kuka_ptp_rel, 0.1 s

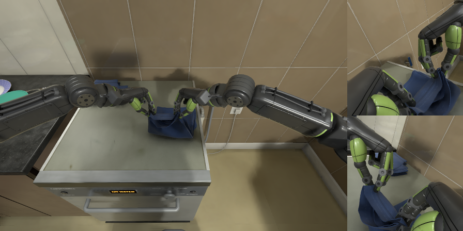R joints 72 42 -71 111 66 -49 42, 489 -18 141, -2 40 -92, 82 53 21, 0, tips 13 37 125, 23 52 125, 6 51 126, -10 43 56, -22 42 51. L joints 76 54 -77 113 77 -42 32, 490 82 143, -1 -40 -91, -82 52 -22, 0, tips 13 -40 125, 24 -52 126, 5 -51 126, -10 -43 56, -22 -42 51. Torso joints 409. Base. Head 0 46. Camera 104 0 529, 69 0 -72, 0 -100 0

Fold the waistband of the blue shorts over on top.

R: PTP_REL {A1 -0.14, A2 -0.49, A3 0.39, A4 -0.95, A5 -0.62, A6 -0.11, A7 1.67}
L: PTP_REL {A1 0.14, A2 -0.67, A3 0.13, A4 -0.96, A5 -0.78, A6 -0.45, A7 1.86}
